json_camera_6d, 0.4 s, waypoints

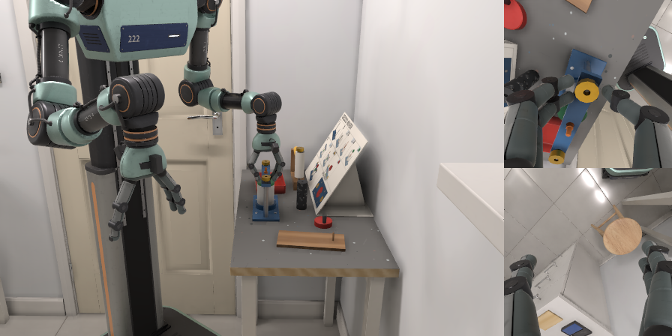R -196 95 855, 0 94 34, 64 -26 73, 126, tips 0 -75 146, 12 74 147, -12 74 147. L 45 26 1454, 0 94 34, -95 10 -28, 34, tips 0 26 146, 12 -25 147, -12 -25 147. Base. Camera 672, 0 -94 -34
{"right": {"position": [-0.196, 0.095, 0.855], "rotation": [-0.772, -0.216, 0.597, 0.635, -0.264, 0.726], "gripper": 0.126, "thumb": [0.000, -0.075, 0.146], "index": [0.012, 0.074, 0.147], "middle": [-0.012, 0.074, 0.147]}, "left": {"position": [0.045, 0.026, 1.454], "rotation": [0.297, 0.326, -0.897, -0.955, 0.102, -0.279], "gripper": 0.034, "thumb": [0.000, 0.026, 0.146], "index": [0.012, -0.025, 0.147], "middle": [-0.012, -0.025, 0.147]}, "base": [0.000, 0.000, 0.000]}

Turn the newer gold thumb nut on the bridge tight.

{"right": {"position": [-0.196, 0.094, 0.855], "rotation": [-0.772, -0.215, 0.598, 0.635, -0.264, 0.726], "gripper": 0.126, "thumb": [0.000, -0.075, 0.146], "index": [0.012, 0.074, 0.147], "middle": [-0.012, 0.074, 0.147]}, "left": {"position": [0.045, 0.027, 1.452], "rotation": [0.937, 0.121, -0.328, -0.350, 0.319, -0.881], "gripper": 0.034, "thumb": [0.000, 0.026, 0.146], "index": [0.012, -0.025, 0.147], "middle": [-0.012, -0.025, 0.147]}, "base": [0.000, 0.000, -0.001]}
